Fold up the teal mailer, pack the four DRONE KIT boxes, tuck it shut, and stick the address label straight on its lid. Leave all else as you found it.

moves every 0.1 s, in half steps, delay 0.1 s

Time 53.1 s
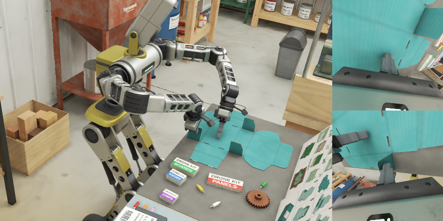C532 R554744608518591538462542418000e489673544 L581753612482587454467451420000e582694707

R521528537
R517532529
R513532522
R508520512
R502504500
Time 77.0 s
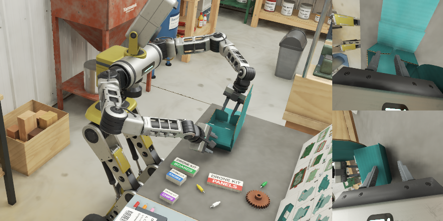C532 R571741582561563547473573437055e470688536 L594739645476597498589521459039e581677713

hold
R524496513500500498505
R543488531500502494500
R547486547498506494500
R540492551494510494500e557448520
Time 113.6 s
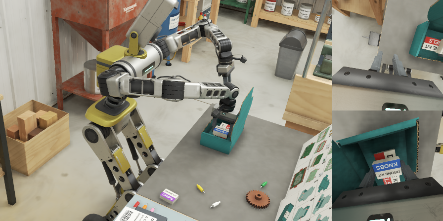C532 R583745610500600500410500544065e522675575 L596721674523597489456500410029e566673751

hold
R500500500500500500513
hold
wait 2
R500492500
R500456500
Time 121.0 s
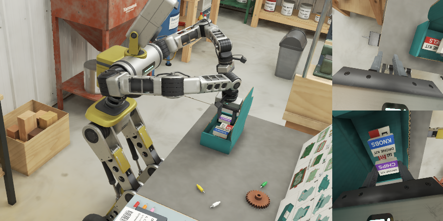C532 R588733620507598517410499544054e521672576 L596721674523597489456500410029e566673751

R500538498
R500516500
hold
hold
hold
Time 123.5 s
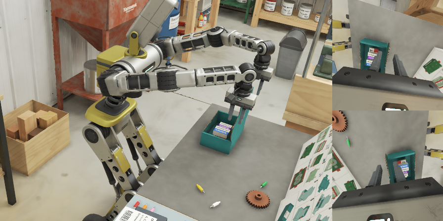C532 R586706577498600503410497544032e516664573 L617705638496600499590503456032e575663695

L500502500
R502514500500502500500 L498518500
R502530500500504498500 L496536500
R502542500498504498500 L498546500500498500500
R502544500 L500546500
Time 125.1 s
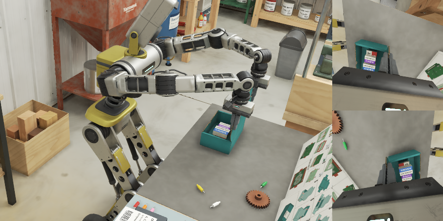C532 R586715577499600502414498551002e515667569 L616715638497600499592502462002e577666698

R486500514500556500500 L480500503502444500500
R489500516500556500500 L480500501502444502500
R490500516498556500500e490482500 L480500499502444502500
R493500518498556500500e494480504 L480500497502444502500
R495500518498556500500 L480500495502444500500
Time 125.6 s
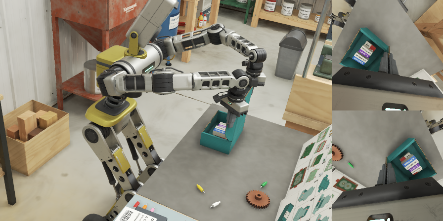C532 R583715581500600501449499586002e512663567 L611715639498600498599502511002e576662702

R497500518500556500500 L480500493502444500500
R497500520500556502500 L482500491502444502500
R499500520498556502500 L484500489502444502500
R501500520498556500500 L484500487502444500500
R501500520498556498500 L484500487500444498500
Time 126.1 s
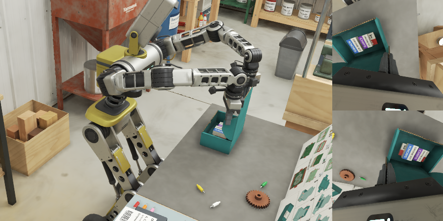C532 R581715586500600501498499600002e511660569 L606715637499600499581501559002e575659702

R501502520496554494500 L482502487496444496500
R497506522494550486500 L478506489490450488500
R489510522491544476500e466460495 L474510495485456480500e483468531
R481518523485534466500 L470518501479466471500
R475526521481522457500 L468526507475478461500
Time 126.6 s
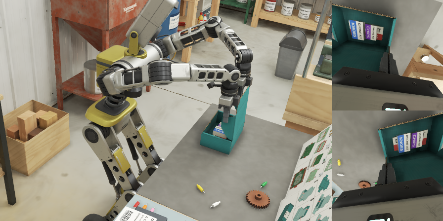C532 R580716591510599495544500590002e507654569 L601716635510599495544500590002e572654705

R469536519479510453500 L466536513475490457500e484478553
R467544517477504453500e468468503 L467544517475496455500e497502544
R467552517477502455500e492484510 L467552517475500457500e513522530
R470558515479500459500 L470558515477502459500e520532505
R480546513487500472500 L478546509483502473500e518526493
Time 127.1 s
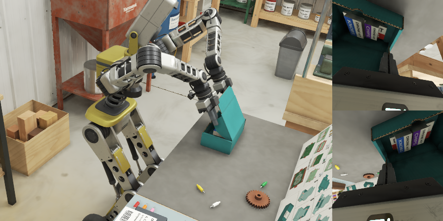C532 R573725596551582475551494586002e497643570 L593725638552582475536506593002e569650717

R490526506498500490500 L488526504e510514494
Le504504500
hold
L496508500502502506522
hold
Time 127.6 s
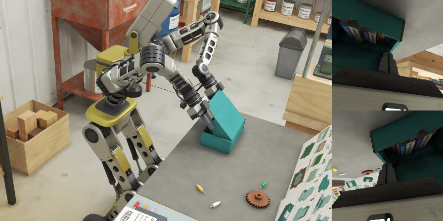C532 R570730597564571470550492586002e500643572 L590730639563571469537508592002e571653716

L500506500
hold
L502500500
L490480514498500502500e499508532
L475456533494502504500e490506570
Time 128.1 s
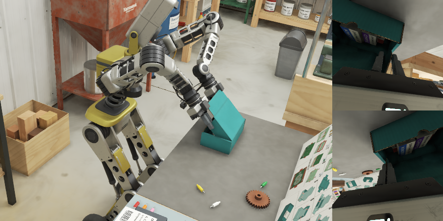C532 R570730597563571470550492586002e500643572 L590731639561573468538508592024e571653716

L488454552486506514500e476510619
L516470564477512527500e463540659
L532480553471516541506e463576655
L529478527471518549500e475590611
L522474503474520553508e492574556
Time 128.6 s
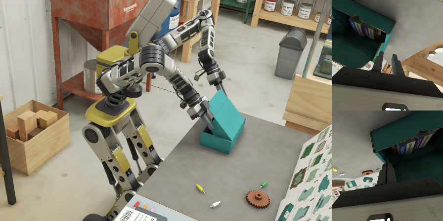C532 R570730597563572471550492586002e500643572 L590722651544576453541530586029e564662747

L516474492476522555500
L507480474476520555523
R500508500 L497494452478514553500
L484516434479504549528
L474538423483496541500
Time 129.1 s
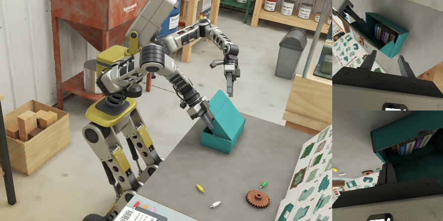C532 R570730597563572471550492586002e500643572 L593717647497572431530567568060e566674751

L476554433491496526500
L485562458496500512500
R500508500502500506522 L492552484498502504500
L494534496
hold
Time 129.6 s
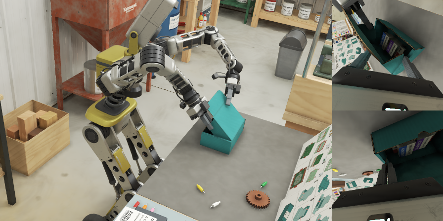C532 R570731597563572471549492587020e500644572 L590727633484563424514578561087e573680742

L494526498
R490486496502500500500e481500483
R464460497504496496500e448506446
R449452484518492493500e407522407
R453464457540490493500
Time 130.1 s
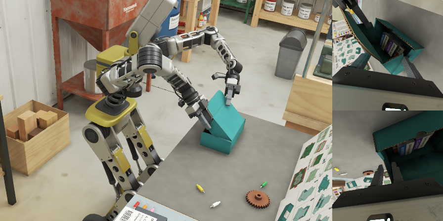C532 R566727597563572473548491587024e496644567 L590727633484563424514578561087e574680742

R467480453558490496500e354574386
R479486473568490502500e377602406
R492486490572490508500e410600435
R496484498574492512500
R498480504576492512500
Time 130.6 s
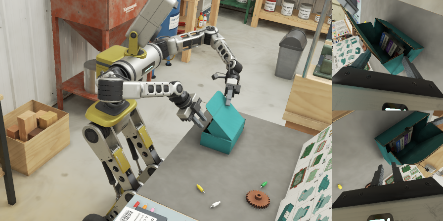C532 R558720590564575517542448575024e465664541 L590727633484564425514577562087e574680741

R500480508576492512500
R502480510576492512503
R502482512576490512500
R504482514576490512500
R508484516576490512500
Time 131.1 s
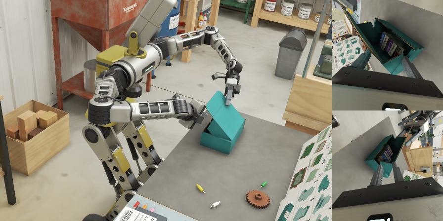C532 R557715592553552567547416529027e459682535 L590727633484564425514577562087e574680741

R511486520576492512500
R513488520576492512500
R510490514562494510500
R508494506534496505500
hold
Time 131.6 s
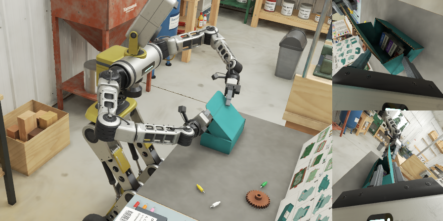C532 R559711596543504590556421476027e466697535 L590727633484564425514577562087e574680741

hold
hold
R510500514500500504500
R519500529502500506500
R523500539
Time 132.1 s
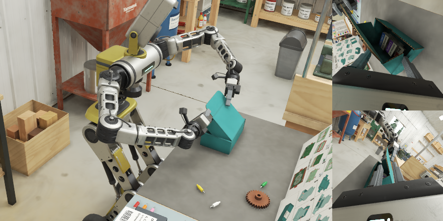C532 R560711597543500590557422473027e467698536 L590727633484564425514577562087e574680741

R521500535500500500473
R513500522500500500500
R506502506
hold
R504502502498502498500
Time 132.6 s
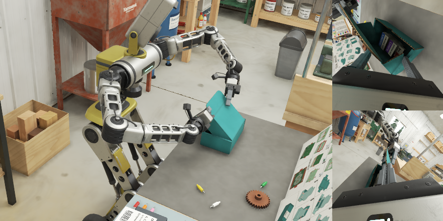C532 R563710604543500591558424473002e471699536 L590727633484564425514577562087e574680741

R502508502492502484500e500500500
R500514504483500469500
R498516504479500461500
R498516506479500459500
R500518504479500459500
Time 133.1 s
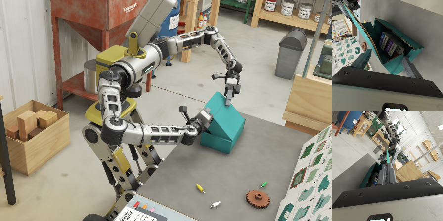C532 R562712605543500590543412480002e471700536 L590727633484564425514577562087e574680741

R502518504479500459500
R502518504479502459500
R502518504477502459500
R504520502477502459500
R506520502479502459500
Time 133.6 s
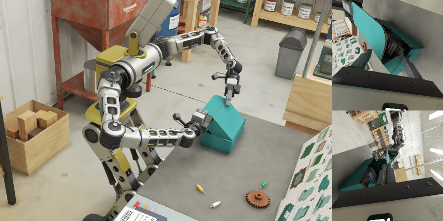C532 R561716605543500590507400496002e469705537 L590727633485564425515577562086e574680741

R506520502479502459500
R508518502479502459500
R510518502477502459500e504512504
R510518502479502459500e504512504
R510518500479502459500
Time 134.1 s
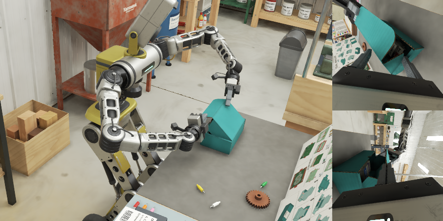C532 R561720605543500590470405514002e469710538 L589727633484564425515577562086e574680741

R512518500479502459500
R512516500479502459500
R514516500479502459500
R514514500479502459500
R514514500481502461500
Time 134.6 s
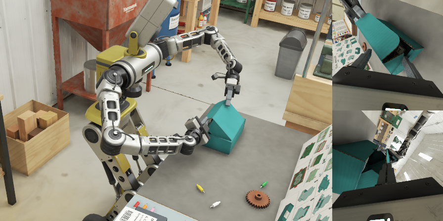C532 R563724604543500590438427529002e470714539 L589727633484564425515577562086e574680741

R510510502487502474500
R506506504496502490512
R502500506
R496498500
R485498474
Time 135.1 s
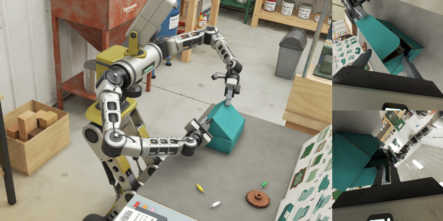C532 R564725605543500590426442535014e471717540 L589727633484564425515577562086e574680741

R475498455498504504495
R471486465487516516500
R468470489475528529493
R470464503473532533500
R472468507475532531500
